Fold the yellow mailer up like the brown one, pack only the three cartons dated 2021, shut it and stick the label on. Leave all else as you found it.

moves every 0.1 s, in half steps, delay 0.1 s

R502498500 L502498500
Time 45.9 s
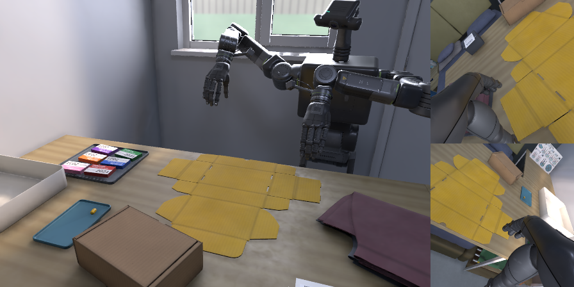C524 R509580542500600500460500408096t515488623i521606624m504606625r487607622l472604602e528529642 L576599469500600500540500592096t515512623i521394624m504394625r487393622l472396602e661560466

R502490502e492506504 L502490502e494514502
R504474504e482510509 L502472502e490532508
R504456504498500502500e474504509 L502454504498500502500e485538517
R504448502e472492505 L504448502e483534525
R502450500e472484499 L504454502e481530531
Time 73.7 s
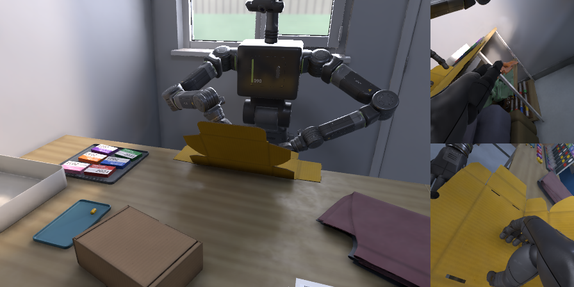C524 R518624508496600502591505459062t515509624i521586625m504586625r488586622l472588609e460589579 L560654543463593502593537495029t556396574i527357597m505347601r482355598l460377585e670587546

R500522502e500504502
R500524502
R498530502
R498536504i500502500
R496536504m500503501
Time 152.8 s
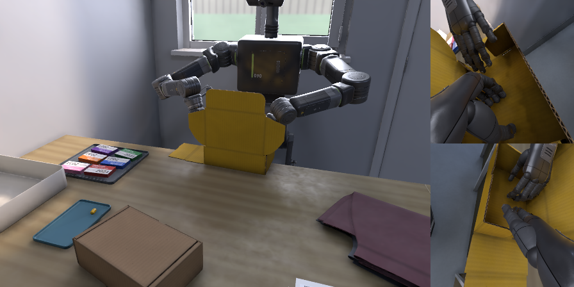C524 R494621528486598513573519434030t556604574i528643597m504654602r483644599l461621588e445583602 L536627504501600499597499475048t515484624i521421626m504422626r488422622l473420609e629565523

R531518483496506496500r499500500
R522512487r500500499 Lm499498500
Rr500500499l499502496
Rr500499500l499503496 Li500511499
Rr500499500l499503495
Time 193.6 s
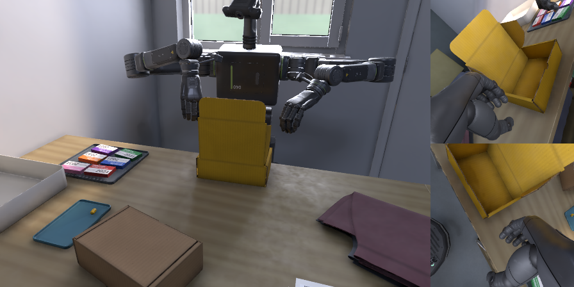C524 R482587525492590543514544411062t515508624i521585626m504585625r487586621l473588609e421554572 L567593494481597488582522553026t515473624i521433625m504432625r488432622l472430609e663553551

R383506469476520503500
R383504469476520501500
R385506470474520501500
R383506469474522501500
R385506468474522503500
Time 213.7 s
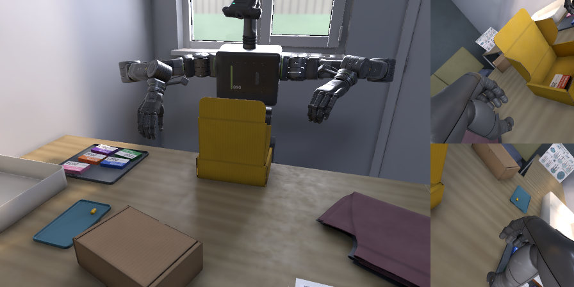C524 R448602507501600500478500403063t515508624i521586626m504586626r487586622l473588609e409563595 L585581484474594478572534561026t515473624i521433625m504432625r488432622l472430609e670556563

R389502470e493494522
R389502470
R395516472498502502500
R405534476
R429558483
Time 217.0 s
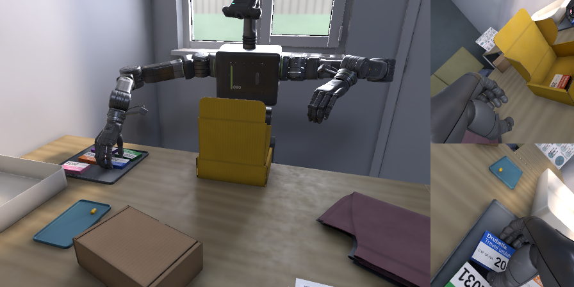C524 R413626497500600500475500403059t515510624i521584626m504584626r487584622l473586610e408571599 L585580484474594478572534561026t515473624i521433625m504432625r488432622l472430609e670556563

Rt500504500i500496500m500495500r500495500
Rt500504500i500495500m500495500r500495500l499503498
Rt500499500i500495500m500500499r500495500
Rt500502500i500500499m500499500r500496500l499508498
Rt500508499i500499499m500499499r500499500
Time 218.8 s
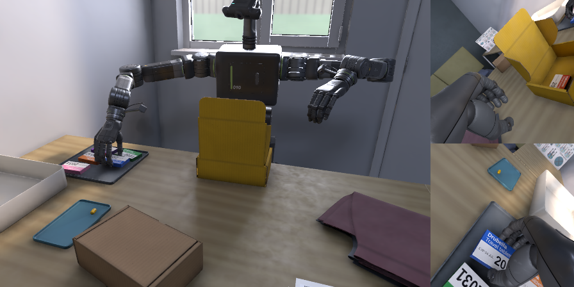C524 R413623497500600500475500403051t515514624i521579625m504579626r487578622l473591609e408569599 L585581484474594478572534561026t515473624i521433625m504432625r488432622l472430609e670556563

R500428502
R500440502
R502466502
hold
Rt498509499r501498499
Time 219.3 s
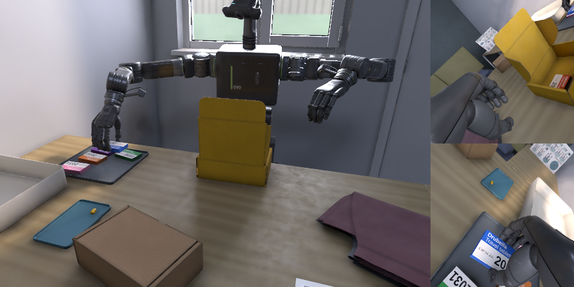C524 R413609497500600500474500403051t515514624i521579625m504579626r487578622l473591609e408565599 L585580484474594478572534561026t515473624i521433625m504432625r488432622l472430609e670556563

hold
R504494504
R526474509
R555454516
R587456525500498500500t500509500r500499500
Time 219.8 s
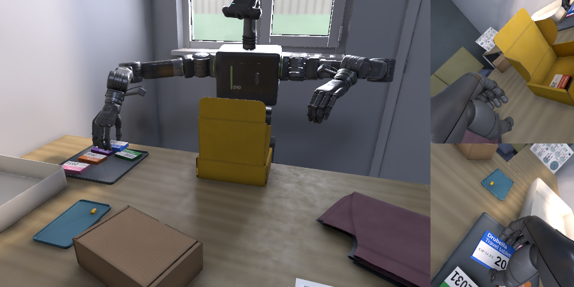C524 R414608498500600500474500403051t514514624i521579625m504579626r488578621l473591609e408565599 L585581484474594478572534561026t515473624i521433625m504432625r488432622l472430609e670556563

R605476530e500490498
R613494534500498500500e502492494
R615496534
R615496534500498500500
R615496532
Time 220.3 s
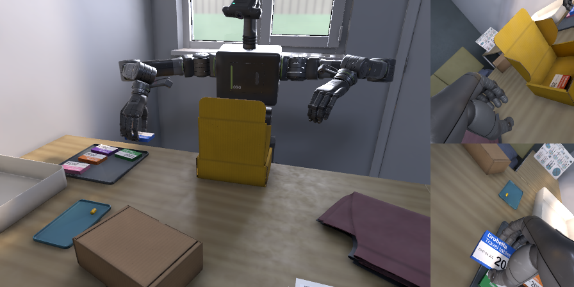C524 R439602504500600500475500403051t514513625i521579625m504579626r488579622l473591609e408563598 L585580484474594478572534561026t515473624i521433625m504432625r488432622l472430609e670556563

R613496532
R613496530
R615496524e529496433
R617496513500498500500e539494420
R618498501e552494408
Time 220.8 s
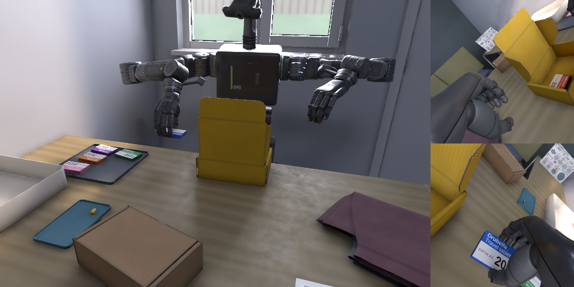C524 R470602512500600500476500403051t514513625i521579625m504579626r488579622l473591609e415563582 L585580484474594478572534561026t515473624i521433625m504432625r488432622l472430609e670556563

R616500489502498500500t501509499e564498403
R615498479e574498403
R615498473e584498407
R611500470e589500414
R603502462e589500426
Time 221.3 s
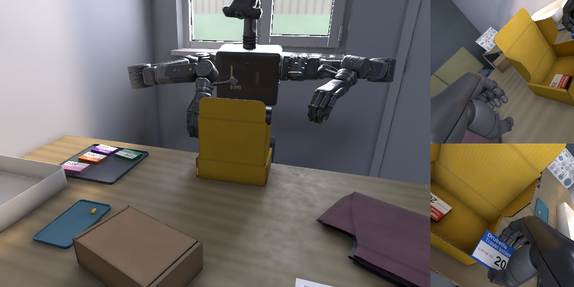C524 R499602507500600501477501403051t515514625i521579626m504579626r488579622l473591609e433562559 L585581484474594478572534561026t515473624i521433625m504432625r488432622l472430609e670556563

R572508439498500498500e576504445
R537518420e553510466
R507546430e529524483
R496572454
R495590478
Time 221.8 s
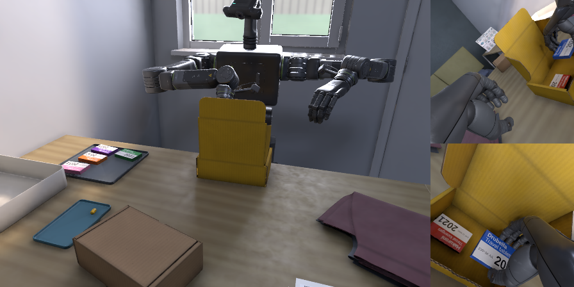C524 R512606493500600500477500403051t515514625i521579626m504579626r488579622l473591609e445564551 L585581484474594478572534561026t515473624i521433625m504432625r488432622l472430609e670556563

R496590490
R498572498
R496546502
R498520502
hold
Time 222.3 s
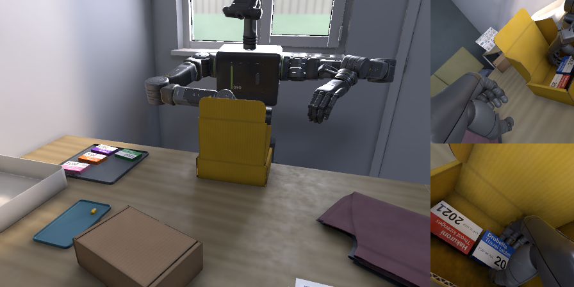C524 R512625490500600500477500403051t515514625i521579626m504579626r488579622l473591609e446575551 L585581484474594478572534561026t515473624i521433625m504432625r488432622l472430609e670556563

hold
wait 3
R496498504
hold
hold
hold
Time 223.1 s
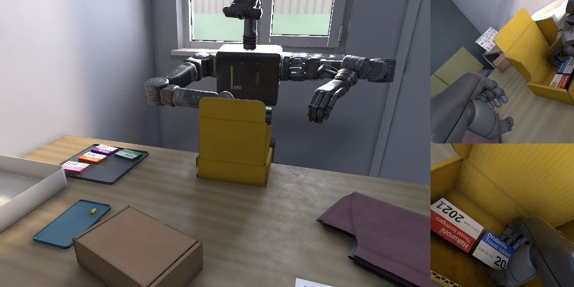C524 R511626490500600500477500403051t515514625i521579626m504579626r488579622l473591609e446575552 L585581484474594478572534561026t515473624i521433625m504432625r488432622l472430609e670556563

Rt500507499i500497500m500497499r500499500
R498496502t500502500i500499500m500499500r500499500
Rt500499500i500501500m500501500r500501500
Rt500499500i500501500m500502500r500502500l500501499
Rt500498500i500502500m500502500r500503500l500502499
Rt500498500i500503500m500503500r500503500l500503499
Rt500496500i500505500m500505500r500506500l499506498
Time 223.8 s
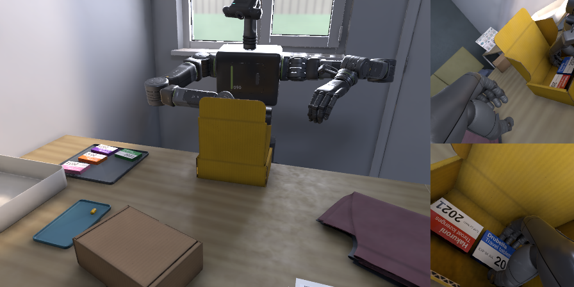C524 R511626490500600500477500403055t515511625i521581626m504581626r488580622l473589609e446575552 L585581484474594478572534561026t515473624i521433625m504432625r488432622l472430609e670556563

Rt500497500i500504500l499505498
Rl500501500
Rl500498501
Rl500497501
Rl500496501
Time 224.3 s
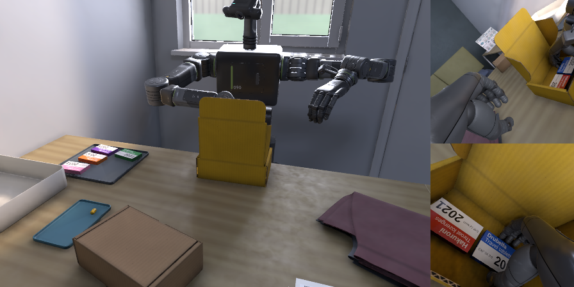C524 R511626490500600500477500403063t515508625i521585626m504585626r488586622l472593608e446575552 L585581484474594478572534561026t515473624i521433625m504432625r488432622l472430609e670556563

R498496502l500496501
hold
R498488502e504488496
R500454504e500470494
R500416506e500452494
R501394514
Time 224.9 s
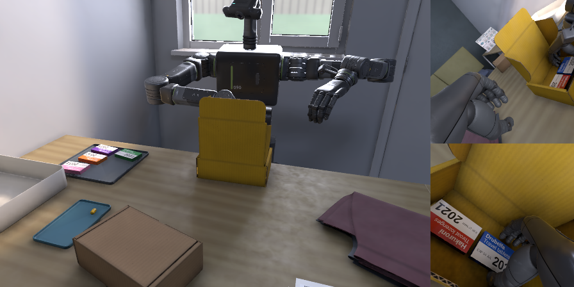C524 R511623490500600500477500403063t515508625i521585626m504586626r488586622l472588609e446573551 L585581484474594478572534561026t515473624i521433625m504432625r488432622l472430609e670556563

R499396530
R492424562
R477452587
R441476580e436486545
R408488558e418492563
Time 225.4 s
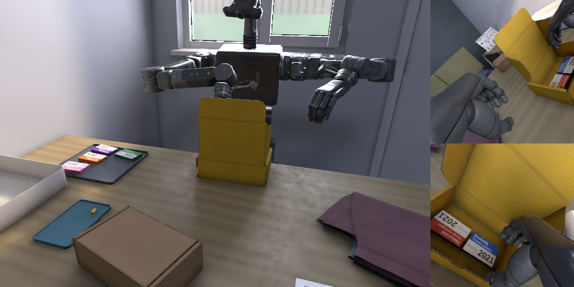C524 R510603500500600499477499403063t515508625i521586626m504586626r488586622l472588609e441563553 L585581484474594478572534561026t515473624i521433625m504432625r488432622l472430609e670556563

R385494539e411496580
R381496535e412500592
R381494531
R381494531
R381496527500504502500
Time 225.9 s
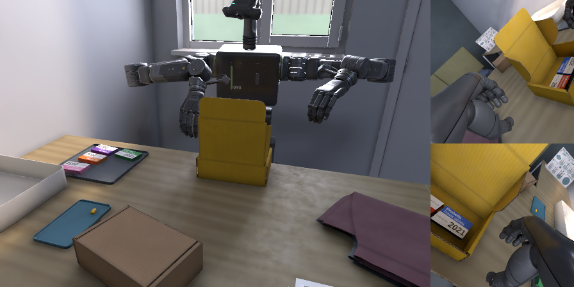C524 R484601511501600500477500403063t515508625i521586626m504586626r488586622l472588609e420562573 L585580484474594478572534561026t515473624i521433625m504432625r488432622l472430609e670556563

R379500525500506502500
R381502521500508500500
R381502519500508500500e466492597
R381502519500510500500
R381500519500510500500
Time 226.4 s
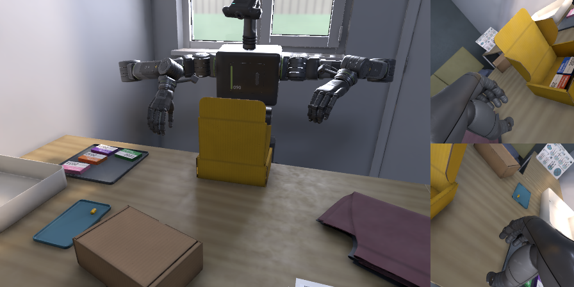C524 R455601517500600500472500404063t515508625i521586626m504586626r488586622l472588609e408563598 L585581484474594478572534561026t515473624i521433625m504432625r488432622l472430609e670556563

R379502519500510500500
R379502517500510500500
R383502517500510500500
R381502517500510500500
R381502519500508502500
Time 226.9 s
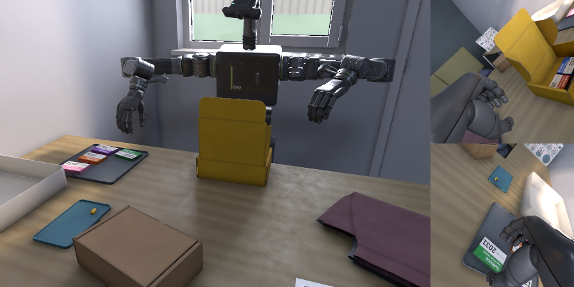C524 R426602521500600500465500406063t515508625i521586626m504586626r488586622l472588609e405562617 L585580484474594478572534561026t515473624i521433625m504432625r488432622l472430609e670556563

R383506519500508502500
R395522516500508500500
R406544514500508500500
R438568508
R470580505
